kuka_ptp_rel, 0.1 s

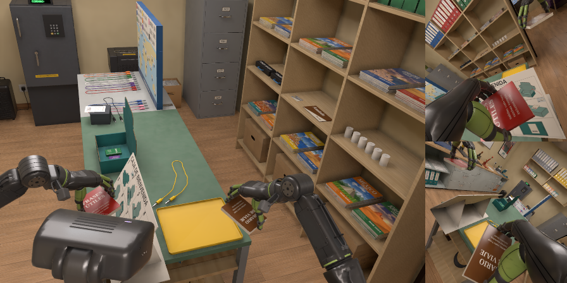R joints 107 72 -78 100 115 -71 -17, 461 -282 1183, 12 13 -98, 64 75 18, 96, tips 15 -17 120, 21 108 123, 4 108 124, -13 108 121, -28 102 104. L joints 92 59 -58 118 91 -73 22, 440 151 1179, 14 -14 -98, -73 65 -20, 80, tips 15 0 125, 21 -95 126, 4 -95 125, -12 -95 121, -28 -93 108. Torso joints 426. Base. Camera -328 -194 1899, 85 2 -52, 7 -99 7

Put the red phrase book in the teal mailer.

R: PTP_REL {A1 -0.04, A2 -0.01, A3 -0.02, A4 -0.10, A5 0.03, A6 0.01, A7 -0.10}
R: GRIP(95.4)
L: PTP_REL {A1 0.01, A2 -0.10, A3 -0.04, A4 -0.07, A5 -0.05, A6 -0.02, A7 0.01}
L: GRIP(65.3)
SET_base({forward -2.0, left 30.6, turn_left -2.53})
